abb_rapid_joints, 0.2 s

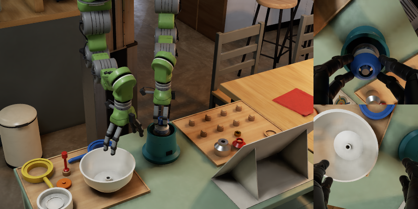R joints 23 -5 87 35 109 161 -12, 493 -369 183, 0 0 -100, -14 99 0, 126, tips 18 -74 147, 18 74 147, -18 74 147, -18 -74 147. L joints -43 18 59 38 114 155 106, 461 -154 168, 0 0 -100, -64 77 0, 43, tips 18 30 146, 18 -29 146, -18 -29 146, -18 29 146. Torso joints 657. Base. Camera 1540 -1131 1144, -64 56 -53, 65 76 2
T_ROB_R: MoveAbsJ [22.5,-5.2,87.3,35.3,108.9,160.7,-12.0], vmax, fine, tool0;
T_ROB_R: g_MoveTo 126.1;
T_ROB_R: Set_thumb [18.4,-73.9,146.7];
T_ROB_R: Set_index [18.4,73.7,146.7];
T_ROB_R: Set_middle [-18.4,73.7,146.7];
T_ROB_R: Set_ring [-18.4,-73.7,146.7];
T_ROB_L: MoveAbsJ [-42.8,18.5,59.0,38.1,113.5,155.4,106.3], vmax, fine, tool0;
T_ROB_L: g_MoveTo 42.9;
T_ROB_L: Set_thumb [18.4,29.8,146.0];
T_ROB_L: Set_index [18.4,-29.1,146.1];
T_ROB_L: Set_middle [-18.4,-29.4,145.9];
T_ROB_L: Set_ring [-18.4,29.4,146.0];
Set_torso [656.8];
Set_base [0.0,0.0,0.0];

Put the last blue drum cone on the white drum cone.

T_ROB_R: MoveAbsJ [22.6,-5.1,87.7,34.9,108.7,161.0,-12.2], vmax, fine, tool0;
T_ROB_R: Set_ring [-18.4,-73.6,146.7];
T_ROB_L: MoveAbsJ [-42.8,17.8,56.0,40.6,116.4,152.1,109.2], vmax, fine, tool0;
T_ROB_L: g_MoveTo 27.9;
T_ROB_L: Set_thumb [18.3,26.2,145.2];
T_ROB_L: Set_index [18.4,-23.0,144.5];
T_ROB_L: Set_middle [-18.4,-23.2,144.3];
T_ROB_L: Set_ring [-18.4,23.1,144.3];
Set_torso [655.0];
Set_base [0.0,0.2,0.0];
